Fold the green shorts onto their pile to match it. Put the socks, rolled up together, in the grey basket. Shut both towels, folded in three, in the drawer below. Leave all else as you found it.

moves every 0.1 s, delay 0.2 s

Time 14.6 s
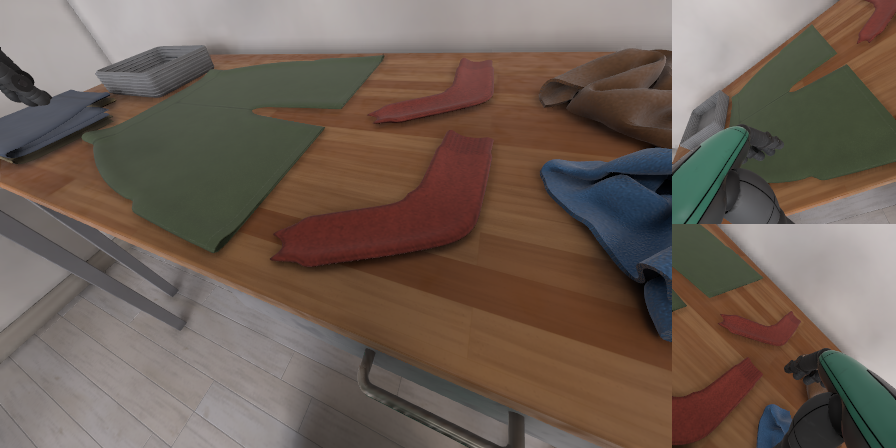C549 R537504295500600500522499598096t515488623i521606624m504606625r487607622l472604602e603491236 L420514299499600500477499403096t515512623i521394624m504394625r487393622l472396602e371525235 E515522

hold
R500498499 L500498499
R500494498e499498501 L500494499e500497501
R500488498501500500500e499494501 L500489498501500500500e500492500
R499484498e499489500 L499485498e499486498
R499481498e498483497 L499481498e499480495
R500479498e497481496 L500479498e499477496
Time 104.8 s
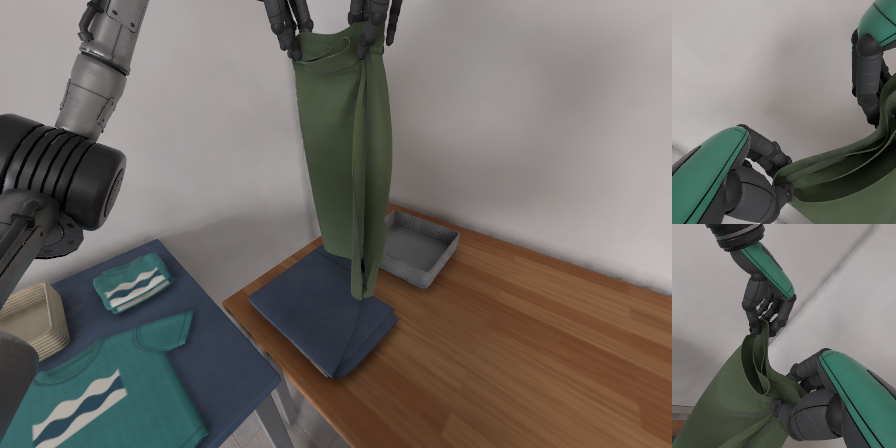C534 R509496362487594532464465587000t522549621i522565627m504551623r487553622l472555609e572498266 L484496385520594527442534426001t513457622i524442626m505440626r488448622l472446610e427520308 E517526

R503501500 L502502500
R506504502 L503505500
R508508505499501500500 L505508500
R510511506499502500500 L506511500
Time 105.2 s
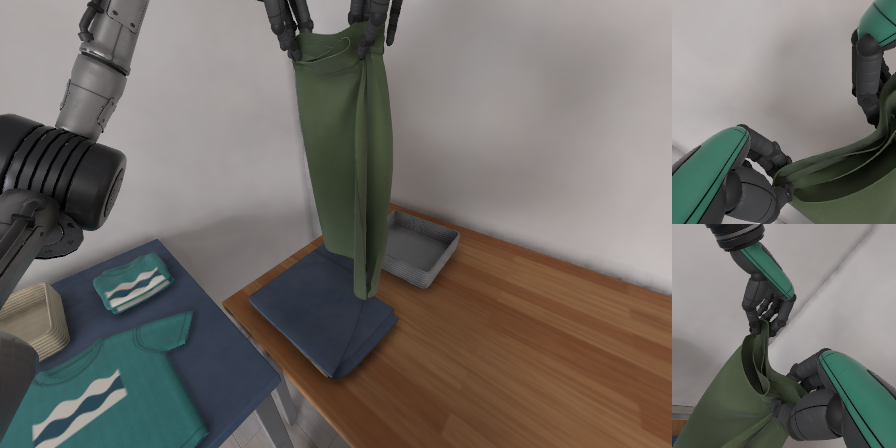C534 R509496362487594532464465587000t522549621i522565627m504551623r487553622l472555609e572498267 L484496385520594527442534426001t513457622i524442626m505440626r488448622l472446610e427521309 E517526

R509513505 L505513499500500499500
R506513502500502499500 L503514498
R501513499 L500513497
R496512495499501500500 L496512495
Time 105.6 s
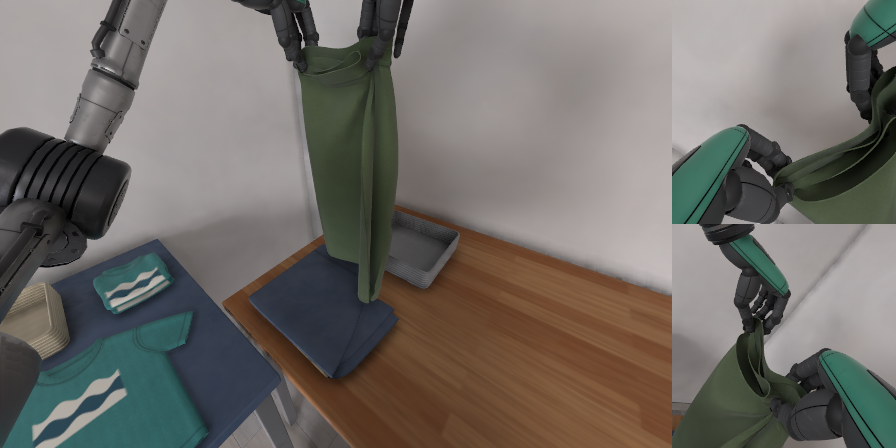C534 R513501365487594532466466588000t521549621i522565627m504551623r487553622l472554609e575500267 L486501385521594527443534425001t513457622i524442626m505440626r488448622l472446610e426524309 E517526

R491511491 L491511492499500501500
R486510488 L487510489
R484509487 L485509487
R484509486499500499500 L485509487
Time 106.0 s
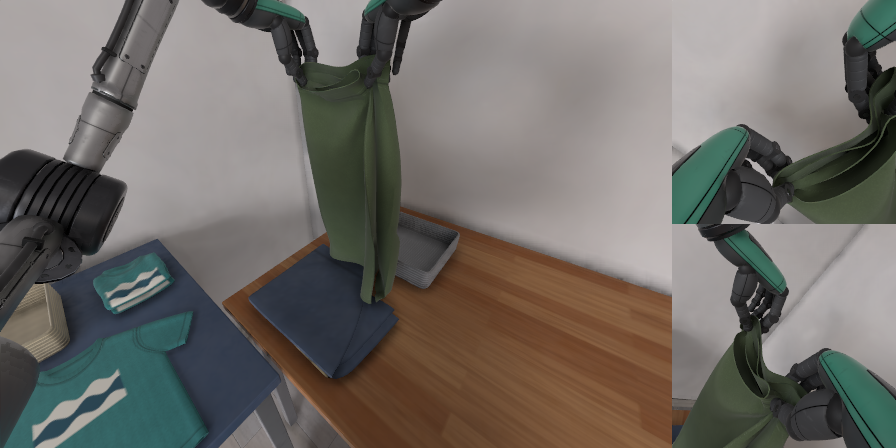C534 R512506363488594531467467588000t521549621i522565627m504551623r487553622l472554609e577501267 L484506383520594527443534425001t513457622i524442626m505440626r488448622l472446610e422529308 E517526

R486509486 L486509488499501500500
R487509487499500500500 L487510488
R488509488499500500500 L488510489498500501500
R488509488 L489509489
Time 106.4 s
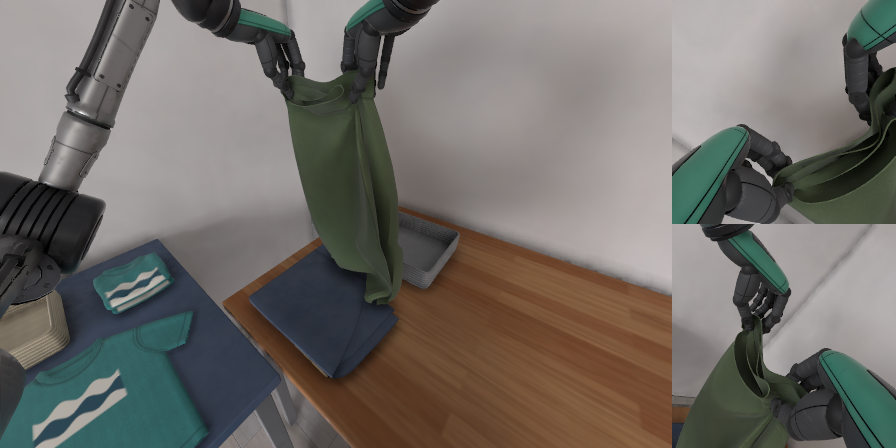C534 R505511358489595531467468589000t521549621i522565627m504551623r487553622l472554609e578501266 L478511378520594526442533425001t513457622i524442626m505440626r488448622l472446610e414534306 E517526

R487509487499500499500 L489508488499500501500
R487509487498500499500 L488509488499500501500
R487508487 L488509488
R488508487 L488509489
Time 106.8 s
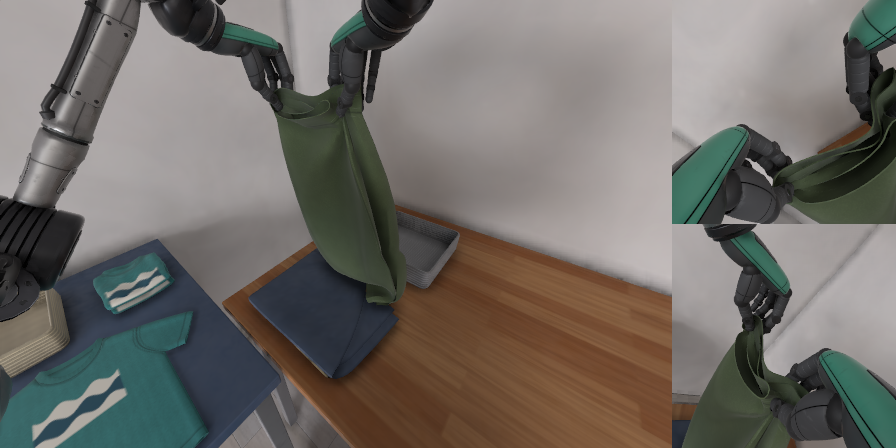C534 R500515353489595530467469589000t521549621i522565627m504551623r487553622l472554609e578500266 L473515373519595525442531425001t513457622i524442626m505440626r488448622l472446610e408537302 E517526

R488508487499500500500 L488508488499500501500
R488508487 L488508488498500501500
R487508487499499500500e497496499 L489508488
R487507487498499500500e497495498 L489508488
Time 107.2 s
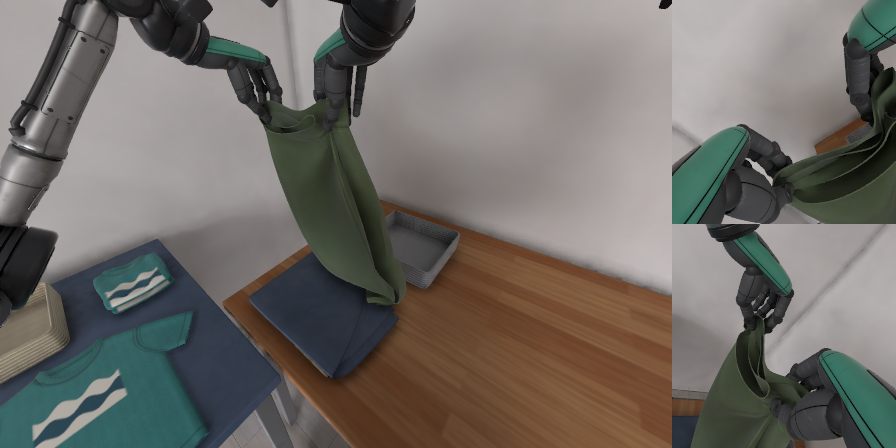C534 R495519347490595528467470590000t521549621i522565627m504551623r487553622l472554609e578500265 L468519368518595524442530424001t513457622i524442626m505440626r488448622l472446610e402540298 E517526

R489506487 L490506489499500501500
R491505489499500499500 L491505490
R493504492 L494504492
R495503494 L495503495
